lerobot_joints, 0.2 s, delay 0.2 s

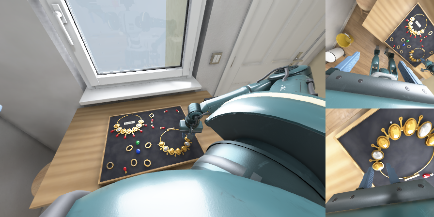R joints 67 88 -109 124 -118 57 -93, 264 -379 851, 1 -1 -100, 67 74 0, 37. L joints 136 37 -104 100 -52 98 -119, 388 150 1276, 0 0 -100, 0 -100 0, 110. Torso joints 471. Base. Head -39 44. Camera 92 -52 1403, 56 -46 -69, -63 -77 0
{"right_j1.pos": 67.0, "right_j2.pos": 88.1, "right_j3.pos": -108.8, "right_j4.pos": 124.4, "right_j5.pos": -118.2, "right_j6.pos": 57.3, "right_j7.pos": -92.9, "right_grip.pos": 33, "left_j1.pos": 135.9, "left_j2.pos": 37.4, "left_j3.pos": -104.0, "left_j4.pos": 100.5, "left_j5.pos": -52.2, "left_j6.pos": 98.3, "left_j7.pos": -118.6, "left_grip.pos": 100, "t1.pos": 471.5, "forward.pos": 0.0, "left.pos": 0.0, "turn_left.pos": 0.0, "pan.pos": -39.4, "tilt.pos": 43.9}

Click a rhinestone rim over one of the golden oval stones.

{"right_j1.pos": 75.7, "right_j2.pos": 73.7, "right_j3.pos": -111.5, "right_j4.pos": 124.9, "right_j5.pos": -116.0, "right_j6.pos": 64.4, "right_j7.pos": -94.9, "right_grip.pos": 33, "left_j1.pos": 135.8, "left_j2.pos": 37.4, "left_j3.pos": -104.1, "left_j4.pos": 100.6, "left_j5.pos": -52.2, "left_j6.pos": 98.3, "left_j7.pos": -118.5, "left_grip.pos": 100, "t1.pos": 472.1, "forward.pos": -0.1, "left.pos": 0.2, "turn_left.pos": 0.0, "pan.pos": -39.3, "tilt.pos": 43.9}
